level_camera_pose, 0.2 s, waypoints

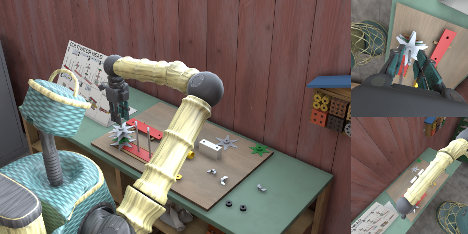R -258 1040 1636, 0 100 -1, 66 1 75, 31. Camera 1194, -2 54 84, 100 3 0
R435760659500600499566501575031

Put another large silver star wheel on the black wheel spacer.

R436767659500600499567501575031
